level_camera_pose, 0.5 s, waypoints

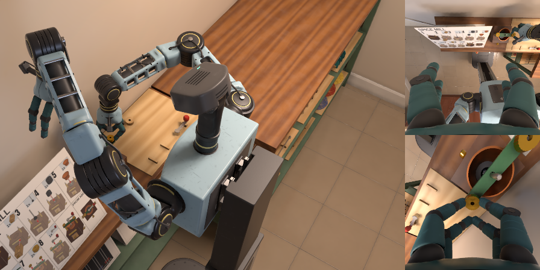R -191 1405 1190, -1 100 0, -99 -1 -14, 18, tips 18 -17 131, 19 17 131, -19 5 127, -19 -6 127. L -274 989 892, 0 100 0, 51 0 86, 112, tips 19 66 131, 19 -66 131, -19 -66 131, -19 66 131. Base. Camera 1572, 7 76 65, 100 -9 0
R452851547499600500401499486018t500500500i500500500m500500500r500500500 L432747473500600500551500586112t500500500i500500500m500500500r500500500 B500500500

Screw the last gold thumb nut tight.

R457851545499600500449500586003t500516494i500475489m500489494r500511494
